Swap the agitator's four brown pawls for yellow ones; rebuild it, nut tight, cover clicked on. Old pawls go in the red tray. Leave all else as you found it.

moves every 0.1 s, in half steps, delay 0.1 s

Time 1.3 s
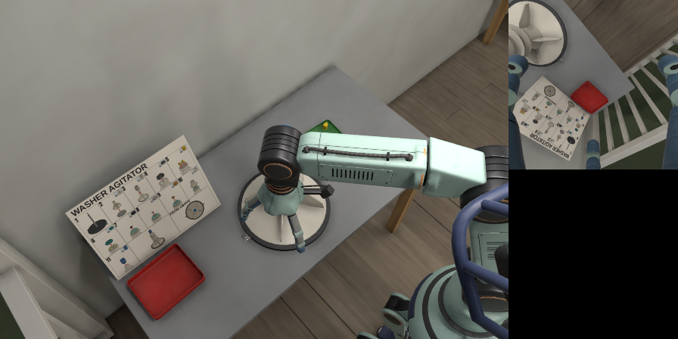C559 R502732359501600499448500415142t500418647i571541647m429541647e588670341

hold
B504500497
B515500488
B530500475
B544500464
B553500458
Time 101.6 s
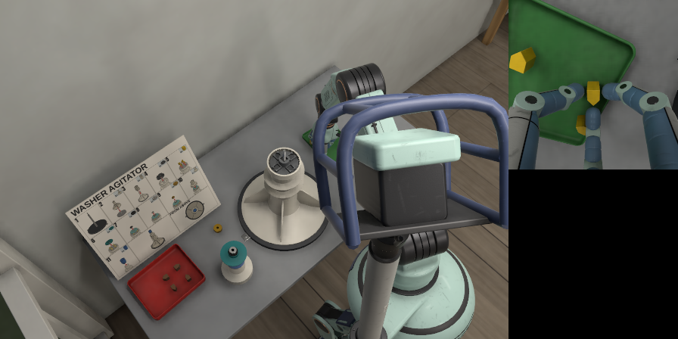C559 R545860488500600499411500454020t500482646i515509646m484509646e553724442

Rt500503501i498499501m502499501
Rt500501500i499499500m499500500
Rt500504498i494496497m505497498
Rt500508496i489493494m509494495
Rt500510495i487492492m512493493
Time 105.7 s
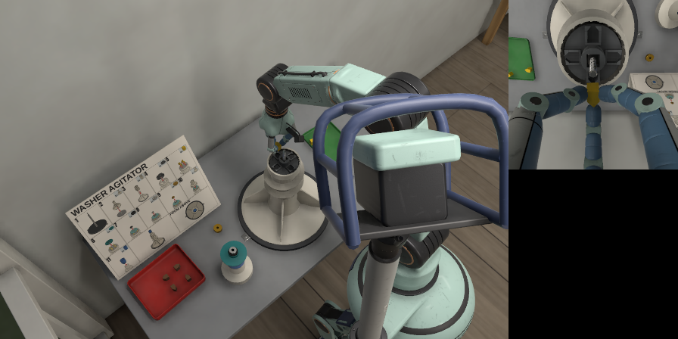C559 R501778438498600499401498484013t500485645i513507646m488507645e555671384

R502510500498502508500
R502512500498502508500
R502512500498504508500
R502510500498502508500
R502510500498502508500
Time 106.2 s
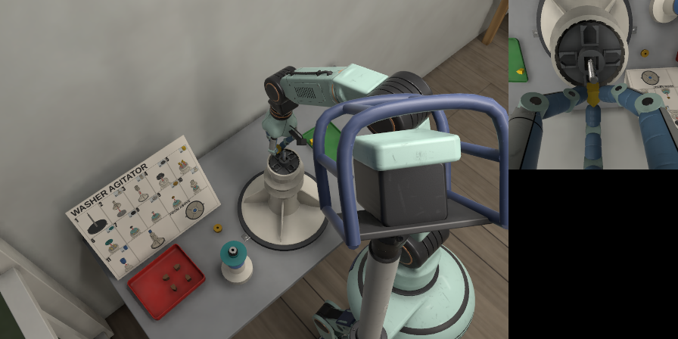C559 R502781438491600497401491487013t500485645i513507646m488507645e556671384

R502512500498502510500
R502512500496502507500
R502510500497502505500
R500510500
R500510500
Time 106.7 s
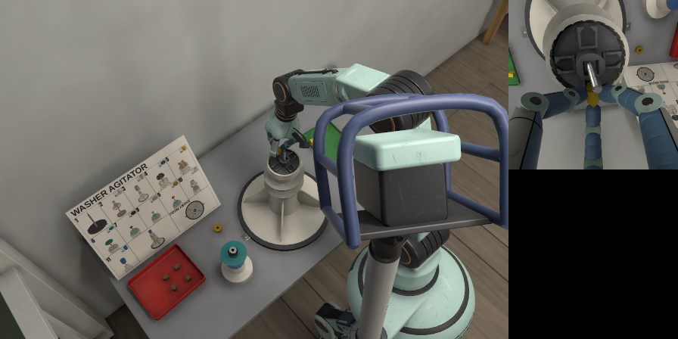C559 R502784438484599495402484489013t500485645i513507646m488507645e557672385

R500508500
R502506500
R502506500
hold
R502502498
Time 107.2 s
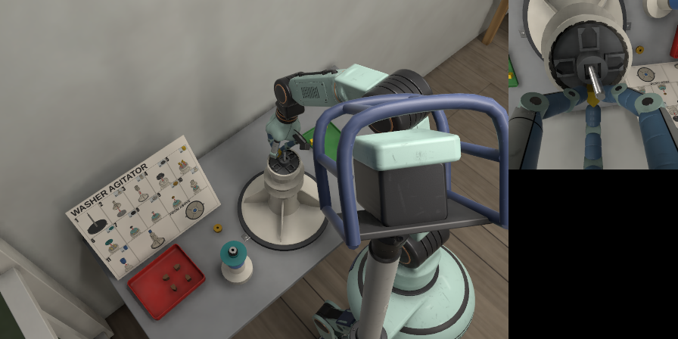C559 R502786438484599495402484489013t500485645i513507646m488507645e556672386

R504502499
hold
R502502500
R500504500
R500504500501500496500
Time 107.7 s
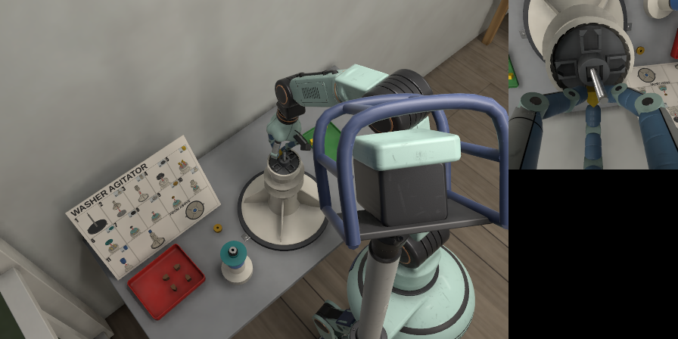C559 R503786438484599495402484489013t500485645i513507646m488507645e556672386

R498504500502500492500
R494506499500500490500
R492506498501500486500
R494504501501500484500
R494504499501500484500
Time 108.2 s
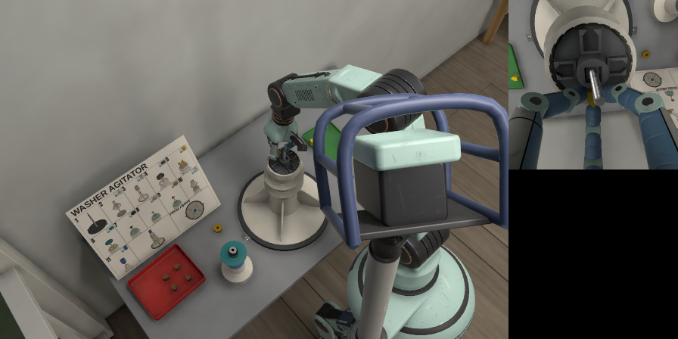C559 R502787438494600496401493488013t500485645i513507646m488507645e552674388

hold
R498502500501500496500
hold
hold
Ri492493495m502498499
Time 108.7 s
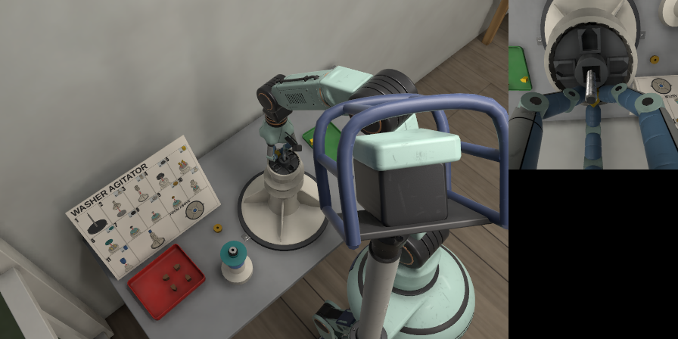C559 R502788438500600497401500489013t500485645i513507646m488507645e551674388

Rt500503499i496497498m501499500
Rt500499500i501500500m500501500
Rt500497500i502501500m498502500
Rt500497500i503501500m497502500
hold
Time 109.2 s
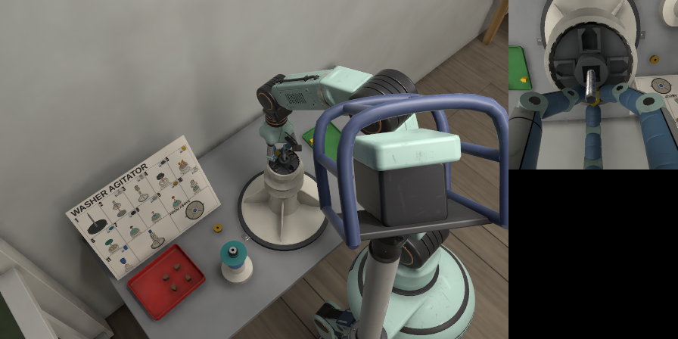C559 R501788438500600497401500489017t500483646i514508646m486508645e551674388

Rm499500500
R502482500t500499500i502501500m498501500
R502458500t500498501m498501501
R507434506500502500500i502502501
R513418515500506500500
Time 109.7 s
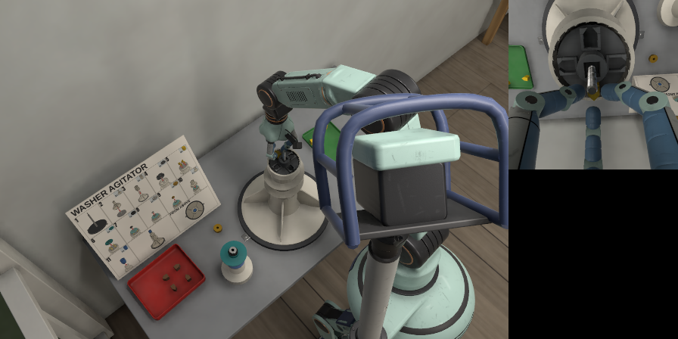C559 R502782438500600497401499489023t500481646i517509646m483510646e554672385

R530450539498528500500t500499500
R553510567496554499500m499501500
R562554581494566499500
R560572583495566497500
R553582577497564497500
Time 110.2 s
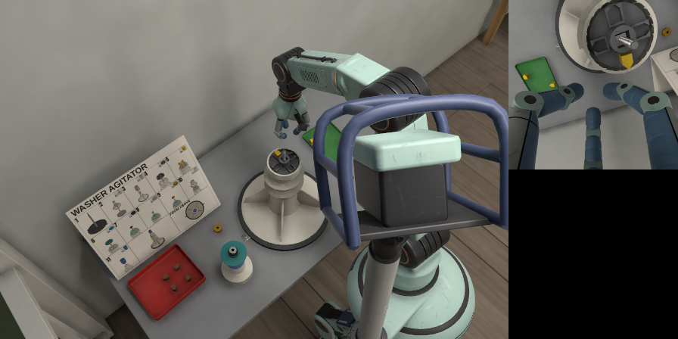C559 R514780453498600494404500529026t500479647i518511647m482511646e555676394

R545592573499564496500
R538596572499564496500
R534600569499564496500
R532602568499564496500
R530604568499562496500
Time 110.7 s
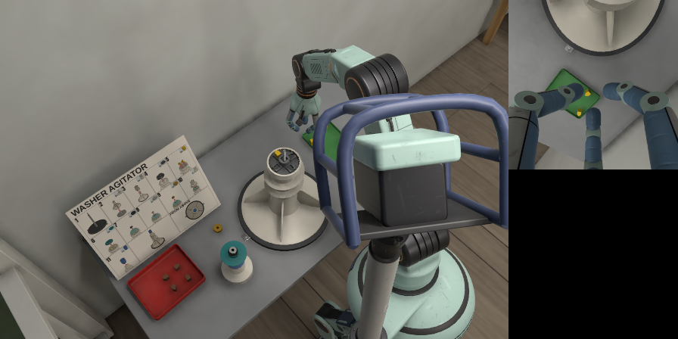C559 R525806473498600491438506578026t500479647i518511647m482511646e551691417

R528604568499562496500
R528602568499562494500
R528602568499562494500
R527600565499560494500
R520586549501548496500
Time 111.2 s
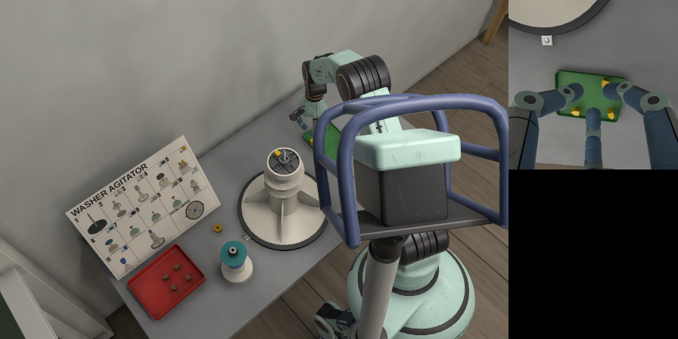C559 R534834491498599489493511599026t500479647i518511647m482511646e552715437

R513572534501532496500
R508558520502518498500
R502552509502508498500
R500534502
hold
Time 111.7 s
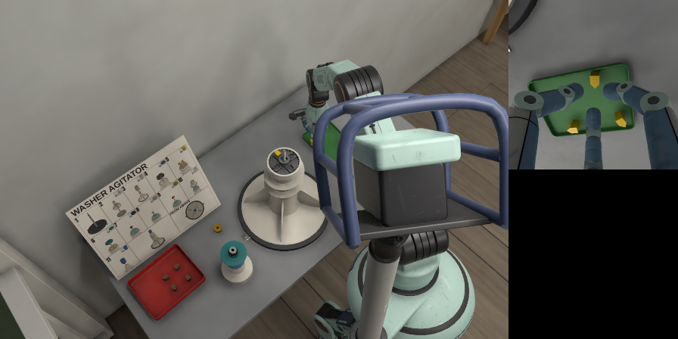C559 R537851498499599489515511598026t500479647i518511647m482511646e552729443

hold
R502514500503498505500
R504528501505498507500
R504532499503498505500
R502526498
